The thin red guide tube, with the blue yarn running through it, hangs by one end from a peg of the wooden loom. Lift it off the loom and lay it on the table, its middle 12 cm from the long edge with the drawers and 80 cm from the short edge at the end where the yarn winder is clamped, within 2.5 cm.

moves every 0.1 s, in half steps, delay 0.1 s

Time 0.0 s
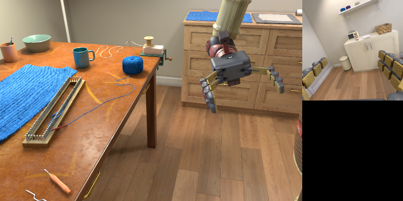C530 R550573375500507400404527502132e579468434

R503496501
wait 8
R481506512506502504460
R458516525513504510460
R434526539521506515460
R420534547526508517500
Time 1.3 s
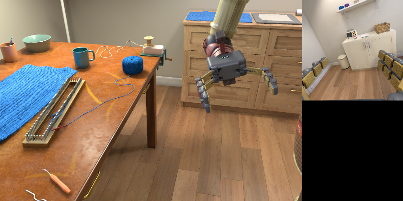C530 R545574378498511401403524504132e579468435

R409536552530510516460
R409536552530510516460
R410536551529510514460
R409536552529512514460
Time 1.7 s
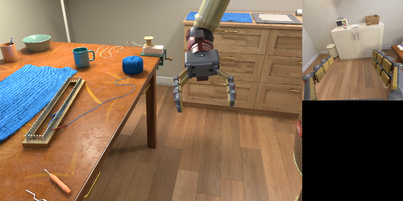C530 R525584389490531405401509514099e577469437

R409536552530512512460
R409536552530512512460
R408536550530514510460
R410538549530514510460
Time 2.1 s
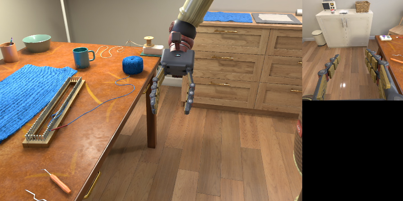C530 R505592400480548415402498521062e574471438

R408536550530514510467
R408536550530514510500
R409538552532516509500
R409538552532518509500
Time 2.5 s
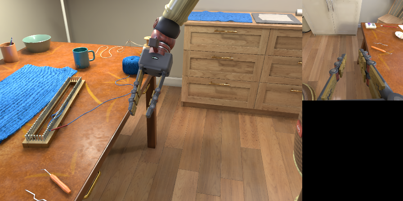C530 R486600410470563428405487528026e569476437

R410538549532520509500
R408536550532520509500
R408536550532522509500
R410538549532524509500
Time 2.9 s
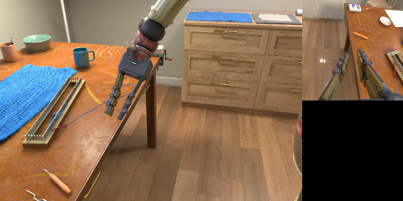C530 R466609420458574447410475536024e564482435

R415536545532524511500
R420532543531526513500
R425530539529526514500
R431530536528526517500
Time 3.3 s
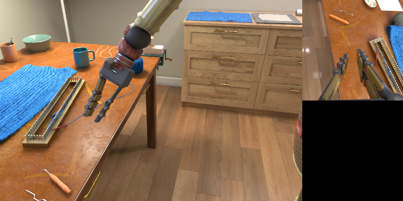C530 R450616429448579469418462542025e560487432

R435528532526526517500
R443526529523526521500
R448522525521526526500
R457522522519524527500
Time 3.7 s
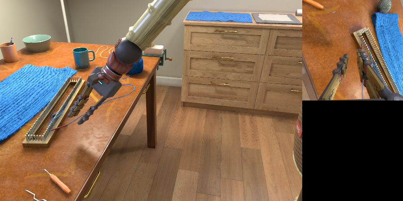C530 R435623435435576493431445547025e557498426

R467516515515518526500
R477510512510514524500
R488508507506510519500
R492502501504506516500
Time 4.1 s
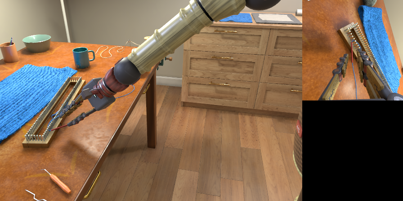C530 R426627439423562511449429549024e569529419

R496500501503504512500
R500498500502502510500
R501496502e489508500
Re486500501
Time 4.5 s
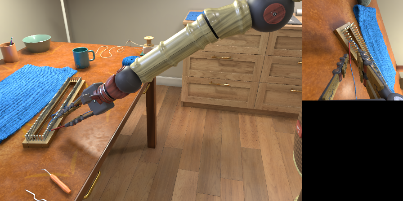C530 R425628440420558513454426549024e572535418

hold
hold
hold
hold
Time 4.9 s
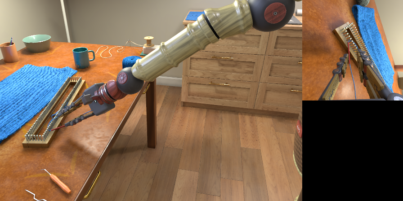C530 R425628440419556514456425549024e571534418

hold
R498506501499500498486
R492518501
R486526503499500498500
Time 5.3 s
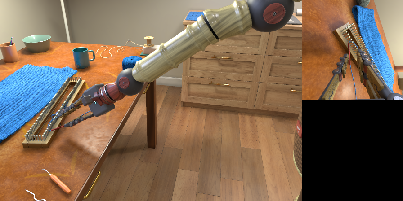C530 R424629439419557513456425549025e569535419

R486524503499500498500
R486514503e463510504
R490510502
R491506504
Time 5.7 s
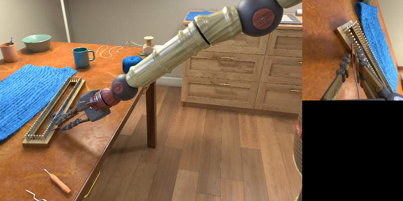C530 R421634440419558513455426549011e564537419

R493506503
R493502505500500500500
R497500503
R499498503
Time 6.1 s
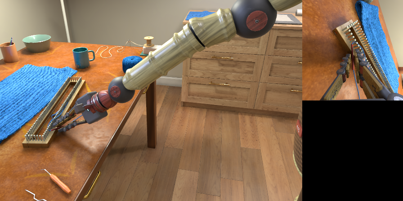C530 R418636440420558513455426549010e562538420

hold
hold
R503496501500500500490
hold
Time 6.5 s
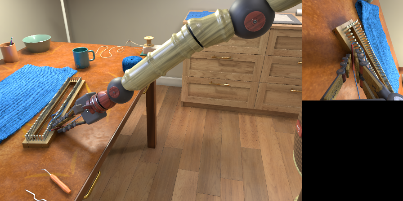C530 R418637440420558513455426549011e561538420

hold
hold
hold
hold
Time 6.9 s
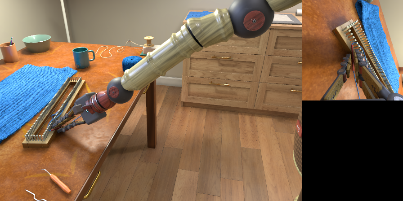C530 R418637440420558514455426549005e561538420

hold
hold
R503494503
R505490502
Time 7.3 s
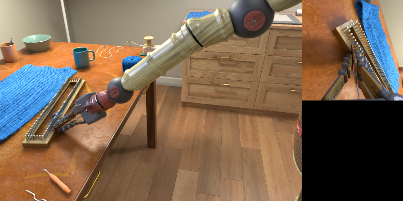C530 R418637440420558514455426549004e561538420

R507480501
R511464500
R513448501
R517444500
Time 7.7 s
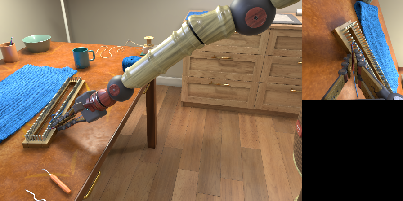C530 R419632440420558514455425549004e563532419

R515446500
R509464501
R505486502
hold
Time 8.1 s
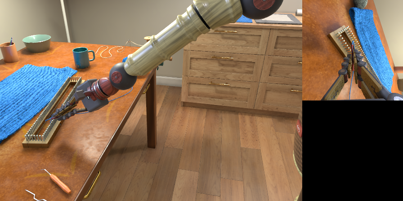C530 R421624439420558514455426549004e564525419

hold
hold
hold
R505492502
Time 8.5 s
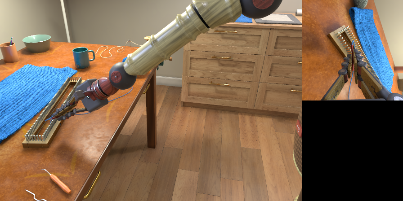C530 R421624440420558514454426549004e564525419

R508492503
R508492503
R505492502
hold
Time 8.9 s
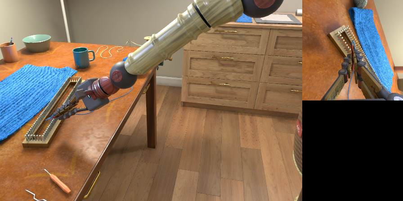C530 R421623440420558514455426549004e565525419

hold
R506494504500498500500
R518484519503496497500
R534476536507494491500
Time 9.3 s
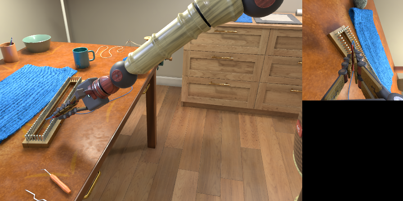C530 R422623440420558513454426548004e567525420

R548478554511490485500
R557492568514484481500
R560510580515480479500e529522540
R559524582516478476500
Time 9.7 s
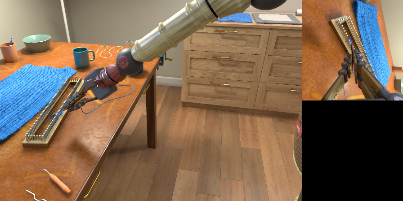C530 R430620449424564512444427540004e572523424

R551534574518478475500
R548544565517476474500
R535544549514478477500
R524538533510484483500
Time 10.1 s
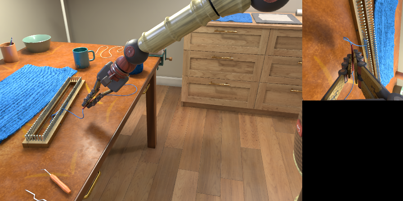C530 R441629466436577508425436518004e573526433

R516532519507490491500
R513526512
R507516506
R503508501
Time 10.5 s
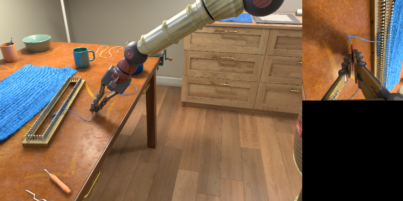C530 R444636470441580508421440511004e572529435

R502502499
hold
hold
hold
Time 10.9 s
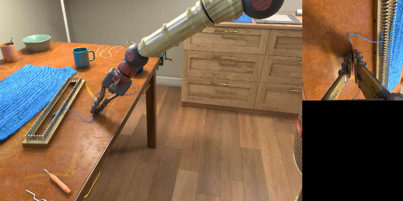C530 R444637470440580508421440511004e572530435

hold
hold
hold
R501498497
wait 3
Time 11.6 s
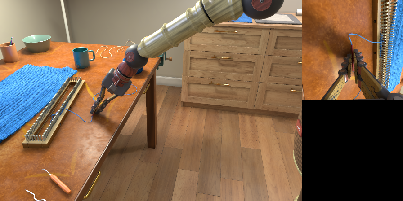C530 R443638470440580508421440511004e572530435

R503496501500500500510
R503496501500500500506
hold
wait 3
R504496500
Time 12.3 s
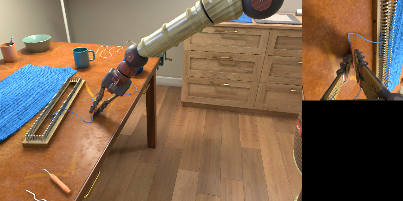C530 R443637470440580508421440511012e572530435

R508492499
R513484499500500500508
R518472497
R525456497500500500533
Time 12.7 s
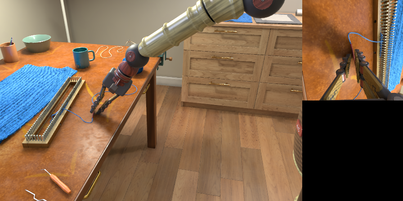C530 R445636470441580508421440511012e574527435

R535442495
R540428497
R542418496
R539420495
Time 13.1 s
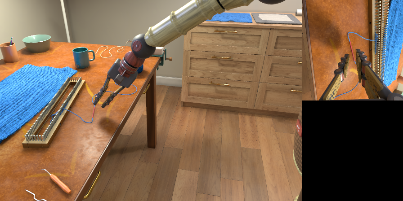C530 R452624469440580508421440511026e581515433

R531434496
R521454498
R511476500
hold
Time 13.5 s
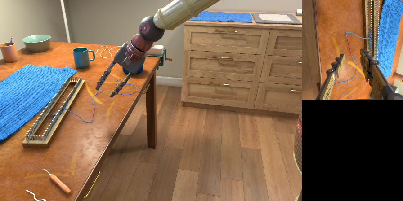C530 R457613468440580508421440510045e586507432

hold
hold
R504494499
hold
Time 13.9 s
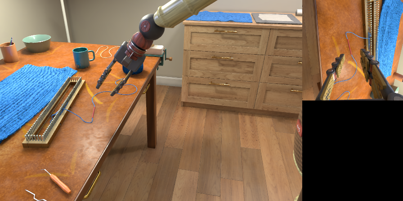C530 R457612468441580508420440511045e586506432

hold
hold
hold
hold
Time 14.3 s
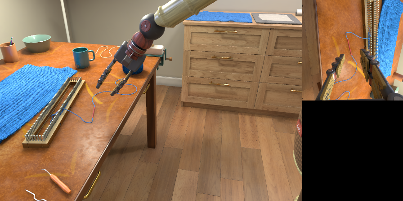C530 R457612468441580508420440511045e586506432

hold
hold
hold
hold
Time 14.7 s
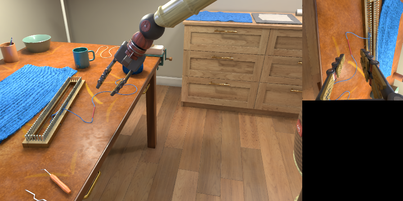C530 R457612468441580508420440511045e586506432

hold
hold
hold
hold
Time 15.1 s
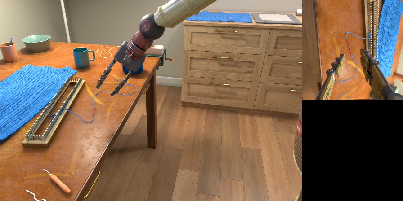C530 R457612468441580508420440511045e586506432

done
